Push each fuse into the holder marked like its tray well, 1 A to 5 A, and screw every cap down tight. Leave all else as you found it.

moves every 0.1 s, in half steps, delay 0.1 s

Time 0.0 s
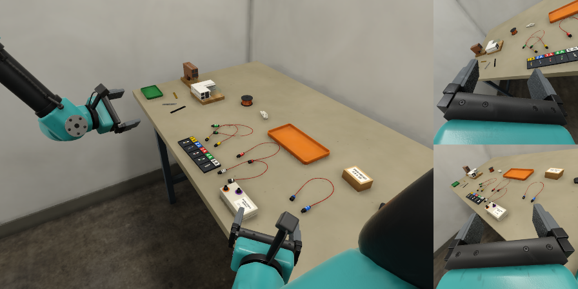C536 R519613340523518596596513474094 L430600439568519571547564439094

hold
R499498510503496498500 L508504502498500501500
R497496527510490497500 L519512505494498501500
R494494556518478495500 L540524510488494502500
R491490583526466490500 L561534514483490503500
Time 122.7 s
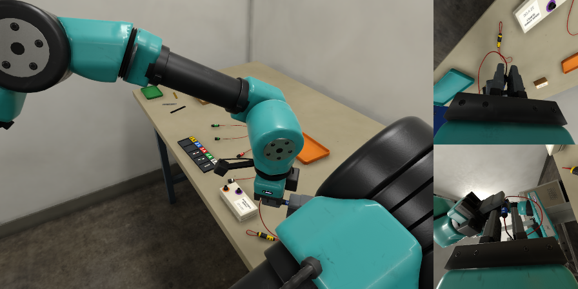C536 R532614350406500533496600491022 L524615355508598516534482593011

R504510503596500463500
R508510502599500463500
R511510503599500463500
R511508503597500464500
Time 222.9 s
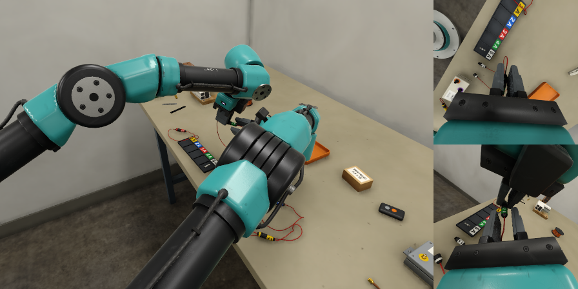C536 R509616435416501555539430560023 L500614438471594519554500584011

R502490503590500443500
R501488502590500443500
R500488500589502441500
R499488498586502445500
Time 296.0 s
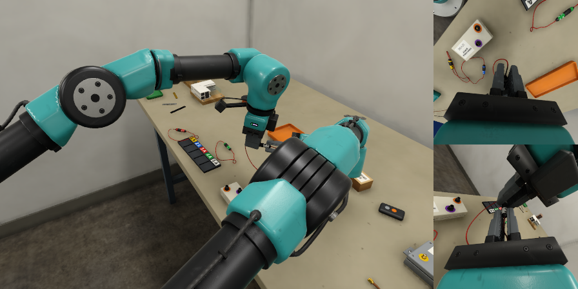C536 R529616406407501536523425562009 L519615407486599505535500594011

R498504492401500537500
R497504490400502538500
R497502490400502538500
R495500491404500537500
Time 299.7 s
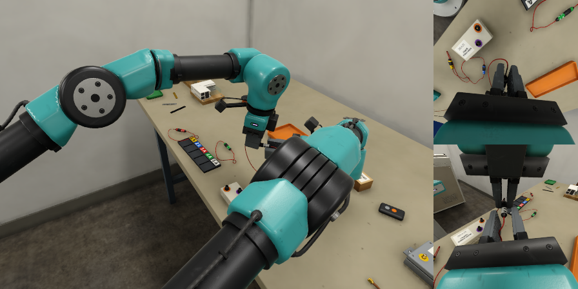C536 R529617405407502536532459585023 L519615406487599505535500594011

R502492508600500462500
R502492508599498463500
R502490503598500462500
R501490502599500461500
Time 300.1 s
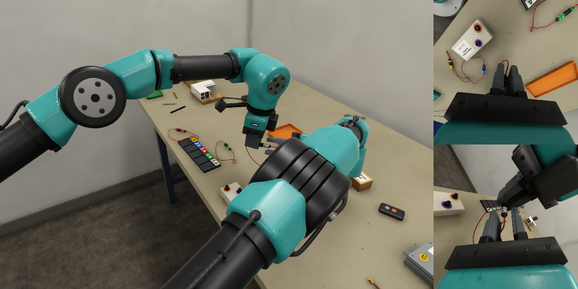C536 R529615406407501536515410540023 L519615406487599505535500594011

R501490502599500463500
R498490501597498464500
R498490497596500463500
R497490495596500463500
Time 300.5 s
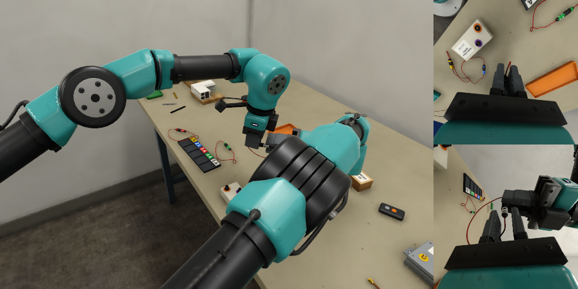C536 R529613406407500537484410459023 L519615406487599505535500594011

R499492494592500464500
R498494492594500464500
R498496492594500464500
R498496492596498463500
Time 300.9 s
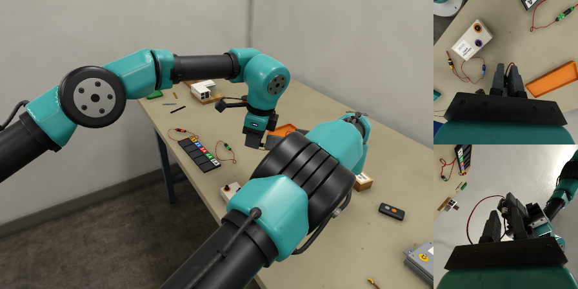C536 R529611405407499536466466412023 L519615406487599505535500594011

R497498490594498464500
R495500491594500464500
R495504491594500464500
R497506490592500464500
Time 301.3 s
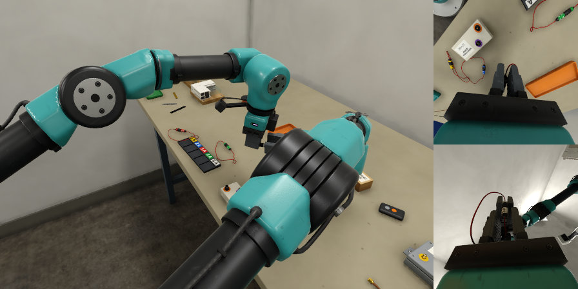C536 R528611403406500535467533412023 L519615406487599505535500594011

R498504492574500472500
R498502497549500482477
R500502500526500490500
R500500500
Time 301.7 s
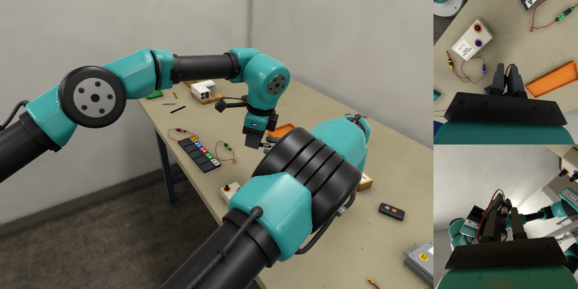C536 R527612402406500535477575438017 L519615406487599505535500594011

hold
R500500500496500500500
R501498502472500511500
R502496503442500523500
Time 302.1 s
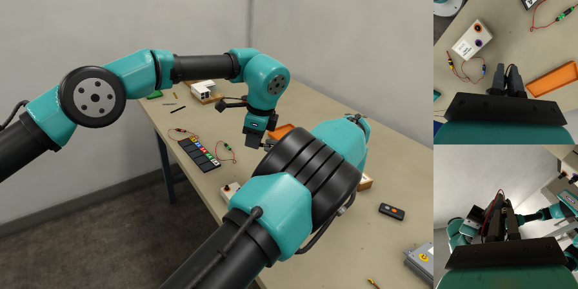C536 R528612402406500535476574437009 L519615406487599505535500594011

R502496508421500530500
R503496510409500535500
R503498510408500536500
R503500510408500536500
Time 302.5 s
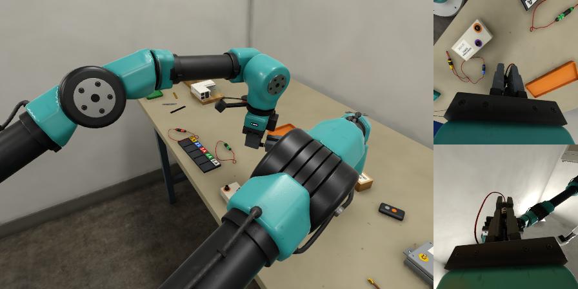C536 R528611403406500535465517408009 L519615407487599505534500594011

R503502510404500537500
R505502509404502537500
R504504507405502535500
R504506507406500536500
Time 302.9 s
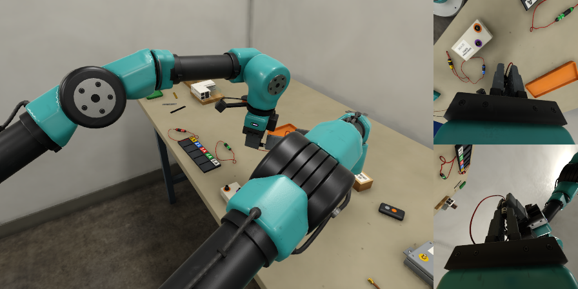C536 R529612405407500536472436429009 L519615406487599505534500594011

R502508508406500536500
R503510505406502536500
R501510502403502536500
R500512500400500538500
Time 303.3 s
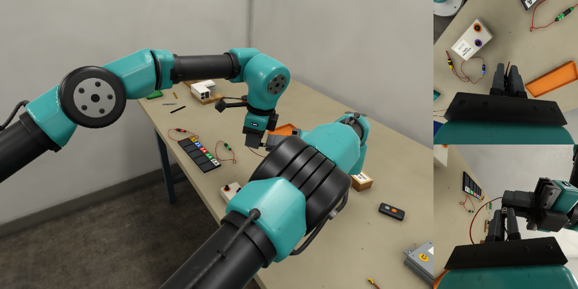C536 R529614406407501537496400492009 L519615406487599505534500594011

R500510500401500539500
R499510498401502537500
R500508496401502537500
R499508494400502538500
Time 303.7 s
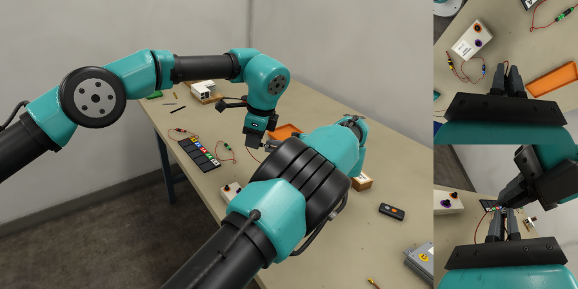C536 R529616406407502536520418554009 L519615407487599505534500594011

R498506492400500538500
R497504490402500538500
R497504490402502538500
R497502490401502537500
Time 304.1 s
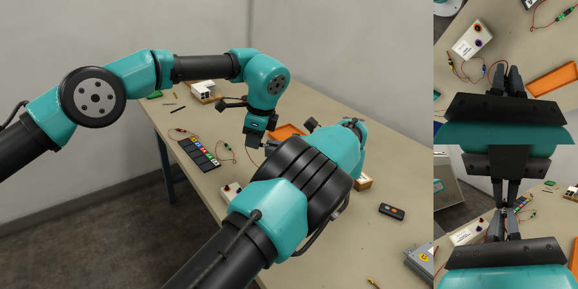C536 R528617404407502536536496593009 L519615406486599505535500594011

R497498490400500538500
R498496492400500538500
R498494492400500538500
R497492495402502538500
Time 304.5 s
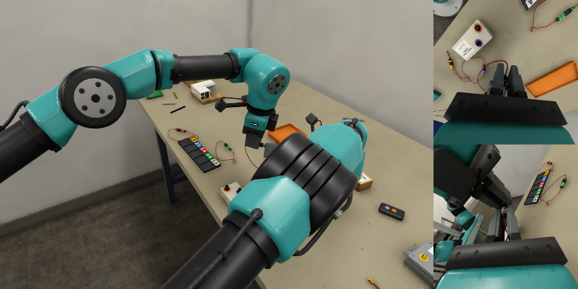C536 R528616402406502534528562573009 L519615406487599504535501594011

R497490495402502538500
R498490497404500537500
R499492498408500536500
R500492500428500527500
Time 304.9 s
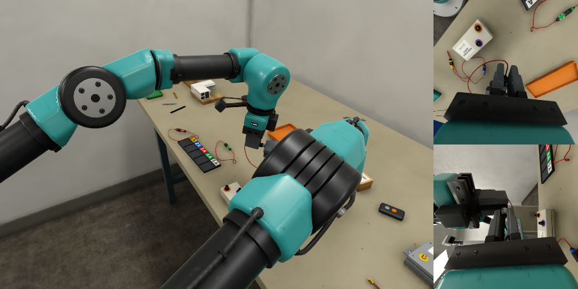C536 R527614401406501535505599511009 L519615406486599504535500594011

R500494500452500517500
R500498500474500510500
hold
R500500500
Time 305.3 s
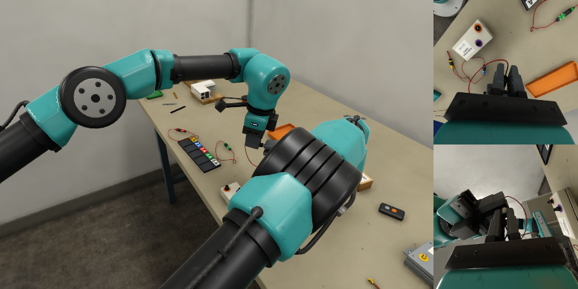C536 R527614401406501535493598480009 L519615406486599504535501594011

L500500500502500499500
hold
hold
R500500500500500500513
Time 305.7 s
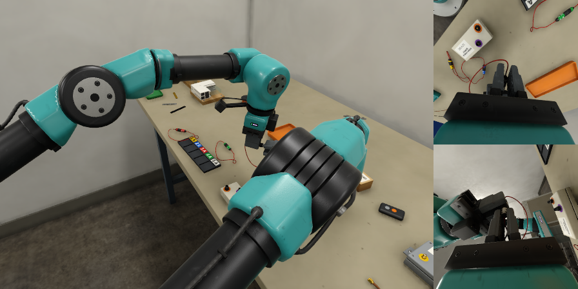C536 R527614401406501534493598480009 L519615406487599505534500594011

hold
hold
hold
R500500500504500500500
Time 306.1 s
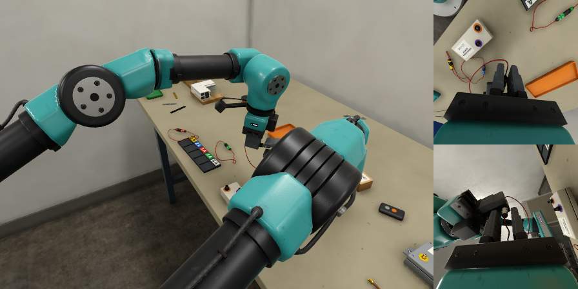C536 R527614401406501534493598480022 L519615406487599505535500594011

R500502500530500488500
R500506500558500477500
R500508500579500470500
R503512501591500465500
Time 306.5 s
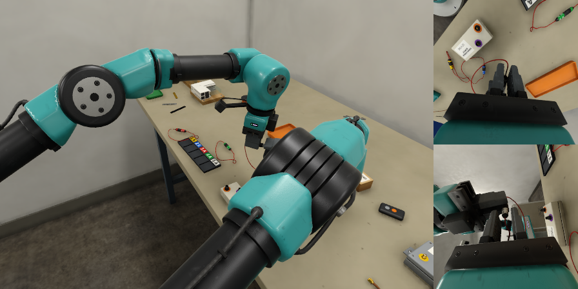C536 R527614401406501535505599510022 L519615406487599505535500594011

R504510503594500464500
R507508505598498462500
R510506506600498462500
R512506505599500463500
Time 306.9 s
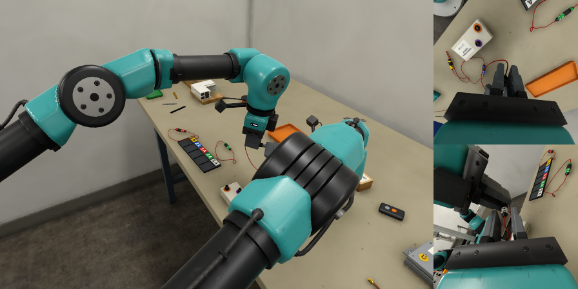C536 R528616402406502535528562573022 L519615406487599505535500594011

R515504506600500462500
R518502504602500461500
R524500502606500459500
R528496501604500460500
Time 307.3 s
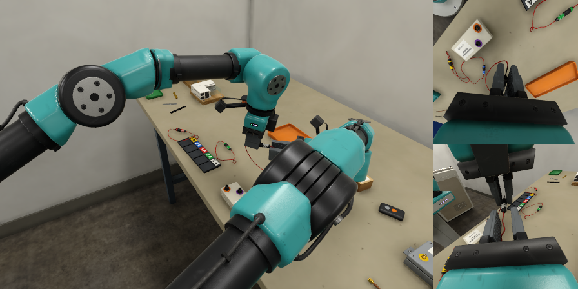C536 R532617403407502536535485592022 L519615406487599505535500594011

R525496500586500466500
R518496499558500477500
R516498496532502487500 L499508503
R520500491511508496500 L497524504
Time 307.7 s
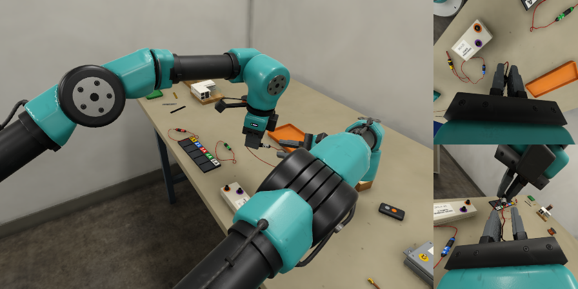C536 R537616403407502537525431568022 L519615406487599505535500594011

R532500484503516501500 L496550505499500503500
R545500477500524500500 L492572507
R546498479500524500500 L492588507501500502500
R534498483500518500500 L492588507
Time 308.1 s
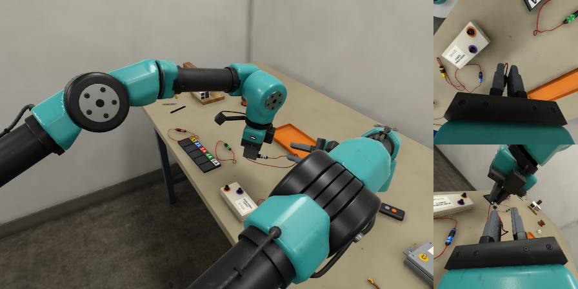C536 R545616399413501549534429562022 L518628408485599505535500594011

R518502492498510501500 L496582505
R508500498 L501568502
R502500499 L502552499
L500538500
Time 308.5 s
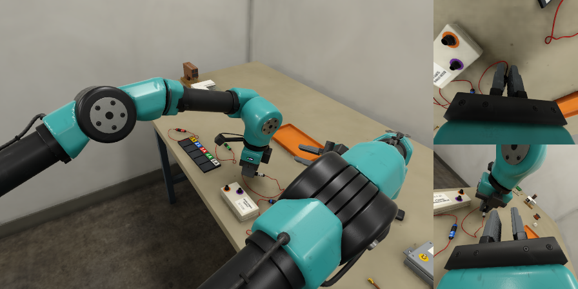C536 R548616397416501555538429560022 L517645408485599505534500594011

L498522501
L500514500
L500506500
hold
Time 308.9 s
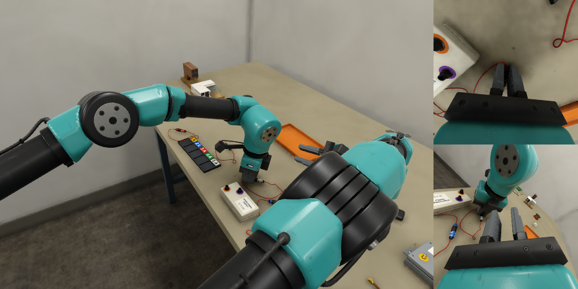C536 R548616397416501555538429560022 L517649408485599505534500594011

hold
L500500500500500500513
hold
hold
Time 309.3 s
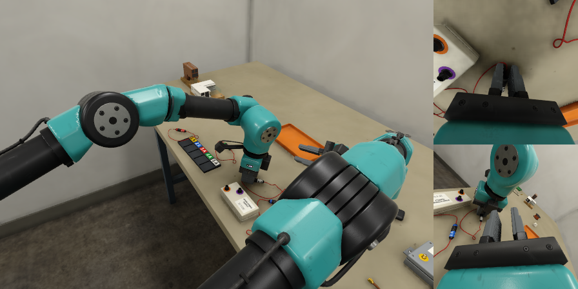C536 R548616397416501555538429560022 L517649408485599505534500594022

hold
R500500500500500500538
R500498491 L500494500
R501498477 L500486500
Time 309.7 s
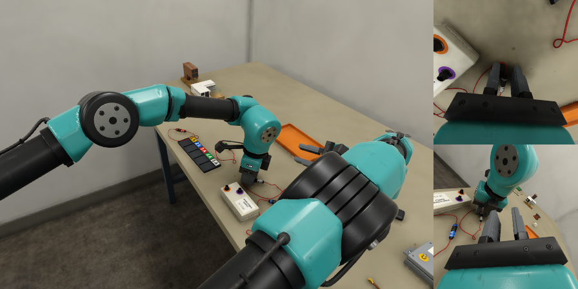C536 R548616397416501555538429560029 L517649408485599505534500594024

R503494452 L496470500
R503492427 L486454499500500500536
R503488411 L464442497
R504490408 L442438495499502503500
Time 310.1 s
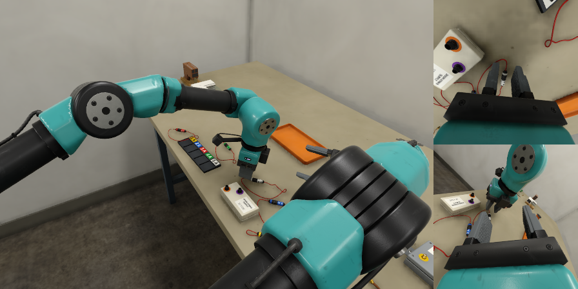C536 R549615385416501555538429560060 L515641408485599505535500594031

R502490426 L424436494
R501494449 L409436493
R501498472 L406438495
R500500488500500500500 L414442493
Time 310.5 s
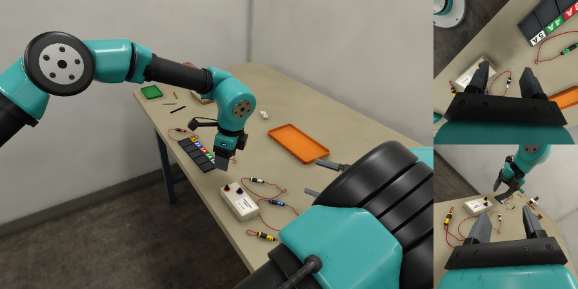C536 R549613371416501555538429560060 L497628407485599506535500594060

L433454494500498500500
L452468497
L477486499
L491494500500500500500
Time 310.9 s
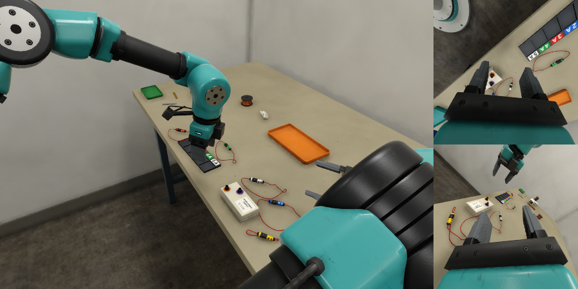C536 R549613370416501555538429559060 L484619406485599506535500594060

hold
L500500500
hold
hold
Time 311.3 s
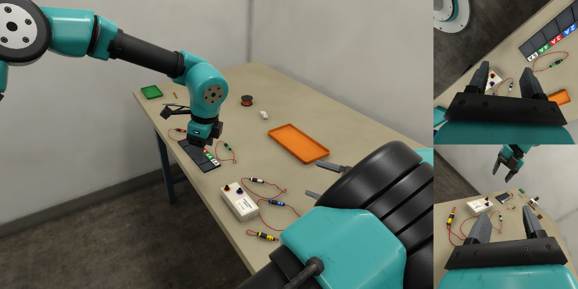C536 R549613370416501555538429559060 L484618406485599506535500594060

hold
hold
hold
hold
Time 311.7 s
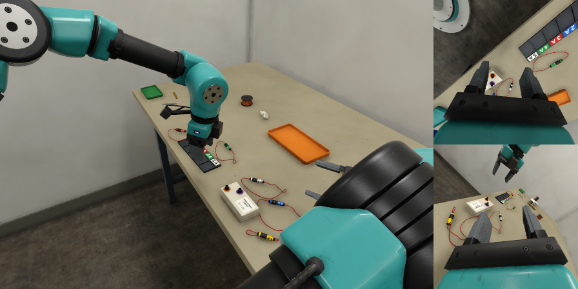C536 R549613370416501555538429560060 L484618406485599506535500594060

done
